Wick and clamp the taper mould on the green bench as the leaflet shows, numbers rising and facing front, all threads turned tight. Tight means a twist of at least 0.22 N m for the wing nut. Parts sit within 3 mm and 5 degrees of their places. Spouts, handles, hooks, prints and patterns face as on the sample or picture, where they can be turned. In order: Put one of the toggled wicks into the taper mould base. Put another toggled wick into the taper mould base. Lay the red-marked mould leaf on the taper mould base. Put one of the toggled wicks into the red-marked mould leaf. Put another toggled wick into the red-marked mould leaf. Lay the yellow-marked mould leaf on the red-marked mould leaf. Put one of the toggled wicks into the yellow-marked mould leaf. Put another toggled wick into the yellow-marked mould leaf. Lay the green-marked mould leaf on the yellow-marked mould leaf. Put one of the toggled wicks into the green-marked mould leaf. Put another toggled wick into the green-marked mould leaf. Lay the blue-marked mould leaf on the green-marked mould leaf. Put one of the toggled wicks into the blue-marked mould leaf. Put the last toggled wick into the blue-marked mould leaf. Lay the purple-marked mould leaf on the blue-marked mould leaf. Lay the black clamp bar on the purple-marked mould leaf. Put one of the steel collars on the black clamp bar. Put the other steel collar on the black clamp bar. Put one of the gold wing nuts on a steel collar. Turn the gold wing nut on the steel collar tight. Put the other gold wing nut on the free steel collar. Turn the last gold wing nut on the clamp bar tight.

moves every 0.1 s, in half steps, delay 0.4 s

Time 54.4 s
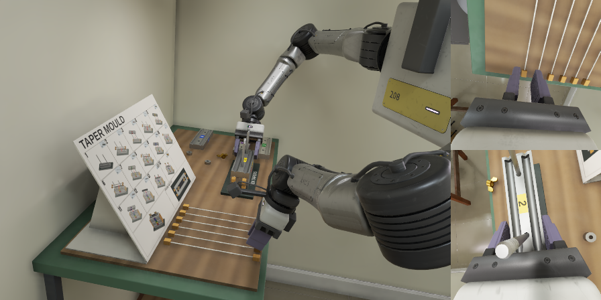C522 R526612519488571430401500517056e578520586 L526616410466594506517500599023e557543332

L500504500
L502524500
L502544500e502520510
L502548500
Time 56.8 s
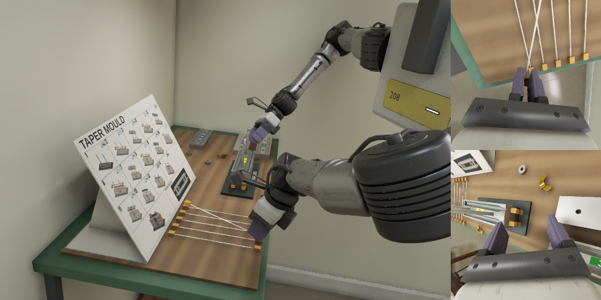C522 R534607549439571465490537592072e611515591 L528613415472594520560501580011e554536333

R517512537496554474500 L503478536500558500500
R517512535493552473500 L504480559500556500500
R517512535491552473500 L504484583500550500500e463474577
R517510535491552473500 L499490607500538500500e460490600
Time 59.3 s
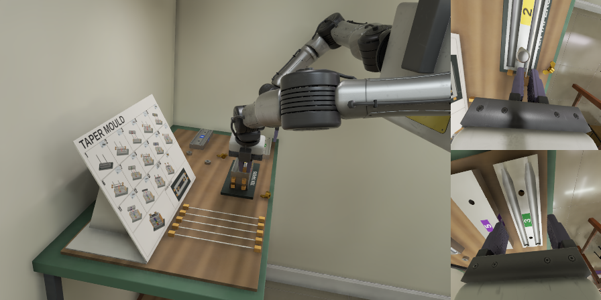C522 R549617580500600500599500484072e602509591 L524607485506594533599500483011e540531396

hold
hold
L500496498
L502476493500496500500
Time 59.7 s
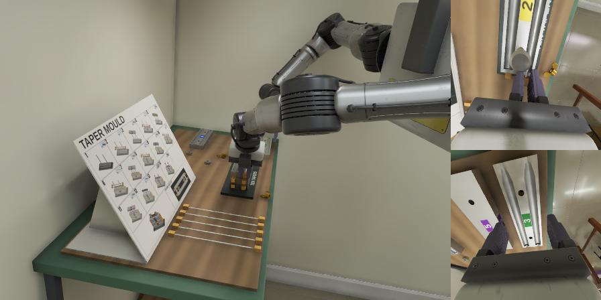C522 R549617580500600500599500484072e602509591 L524610485506594534599500483012e540533397

L504460485500488500500
L510478456500472500500
L518508430500454500500
R501502498 L525528418500446500500e493470438
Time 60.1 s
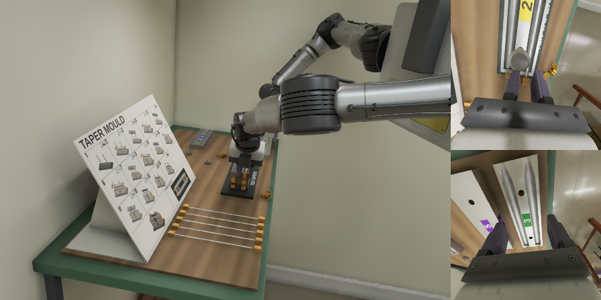C522 R549617580500600500599500484072e602509591 L524610485506594533599500483023e540533397

L524530420500444500500
L519528427500442500500
L515524437500442500500
L514520447500444500500
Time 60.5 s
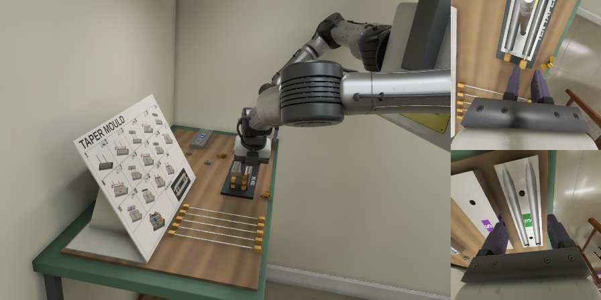C522 R549617580500600500599500484072e602509591 L526606476499594534600500503023e538526388

L510516458500444500500
L507514468500442500500e508536475
L504510474500442500500e508534484
L503508479500444498500e508532490
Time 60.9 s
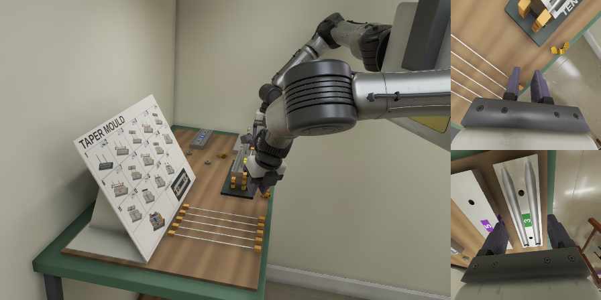C522 R549617580500600500599500484072e602509591 L531612460485594531590501543023e538526376

L502506483500444500500e507530496
L502504489500446500500e507530504
L501502494500450500500e506524507
L499500496500458500500
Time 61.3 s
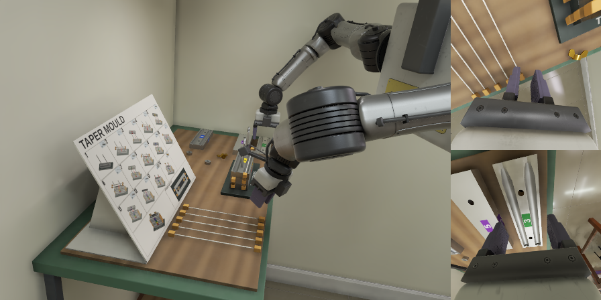C522 R549617580500600500599500484072e602510591 L533615453473594522565501576023e540534370

L500500498500470500500
L500500498500484500500
L500500500
hold
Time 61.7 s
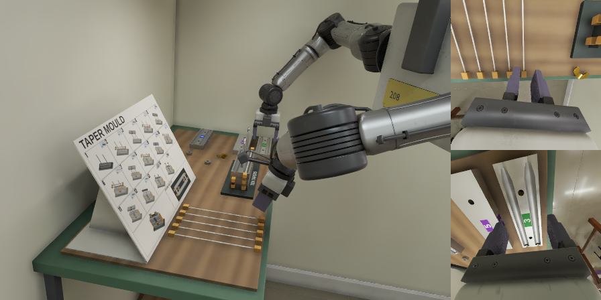C522 R549617580500600500599500484072e602509591 L533616450467594510530500595023e542540370

hold
hold
L502524500
L502544500500502500500
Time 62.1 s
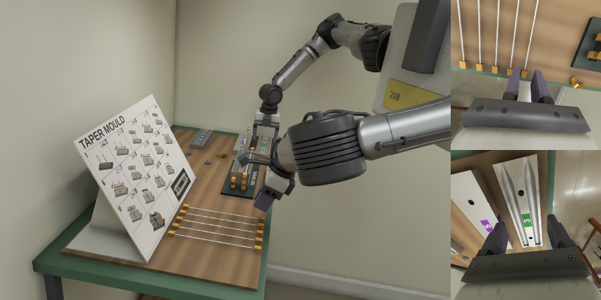C522 R549617580500600500599500484072e602510591 L533616450466594505516500599023e542542371

L504550499
L502540500500502500484
L502524500e503510503
Le499498502
hold
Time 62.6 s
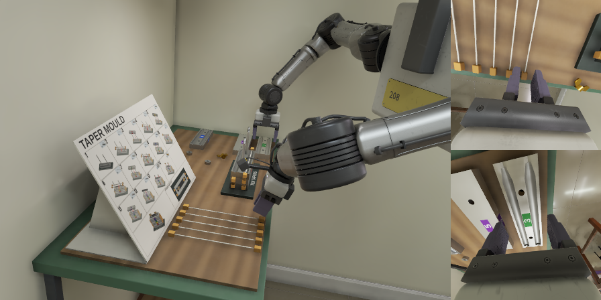C522 R549617580500600500599500484072e602510591 L533621449466594505517500599023e543545372

hold
hold
L498496500
L497474503500502500500
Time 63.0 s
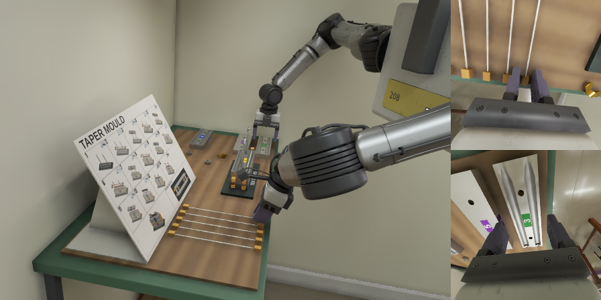C522 R549617580500600500599500484072e602510591 L534626449466594506518500598022e544548373

L494450510500508500500
L480438536500524500500
L468440561500542500500e480444536
L461444575500552500500e482442544
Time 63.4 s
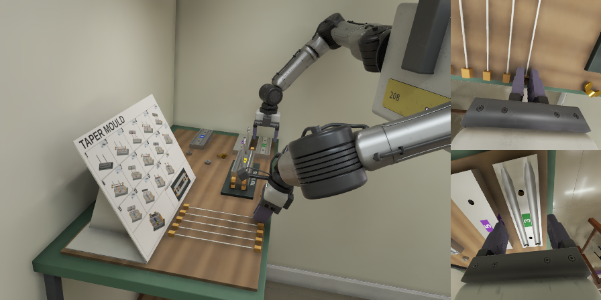C522 R549617580500600500599500484072e602510591 L533626450466594506518500598011e544548373

L463452575500556500500e487450546
L467464566500556500500e491462541
L469472559502556500500e494470536
L472480554502558500500
